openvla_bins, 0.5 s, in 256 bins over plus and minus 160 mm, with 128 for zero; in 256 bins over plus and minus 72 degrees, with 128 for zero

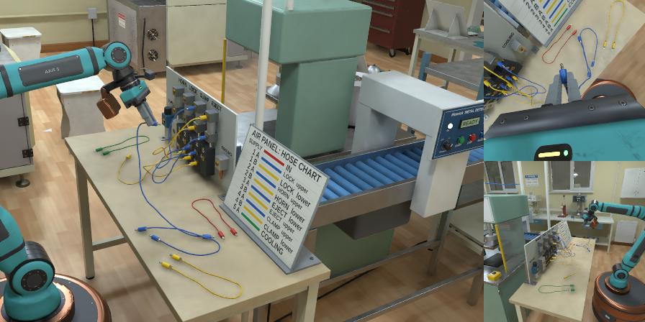R -287 -127 1673, 43 84 32, -16 42 -89, 12. Camera 984, 5 -90 -44

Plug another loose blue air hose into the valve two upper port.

75 94 215 129 108 119 0
